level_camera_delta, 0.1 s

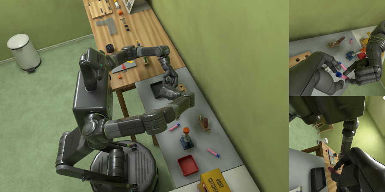R -59 1298 1090, -11 76 65, -89 -36 28, 0, tips 16 35 124, 16 57 126, 7 44 68, -10 41 61, -22 41 54. L -41 1286 1137, -41 39 -83, -86 -45 22, 26, tips 15 -26 124, 24 -67 125, 6 -68 125, -10 -40 66, -22 -39 60. Base. Camera 1466, -11 76 64, 99 14 0

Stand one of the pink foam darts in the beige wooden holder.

R500500500500500500499t501504499i501495499m500500499r500500500l500500500 L500500500500500500498t500498500i500502500m500503500r500500501l500500500 B500500500
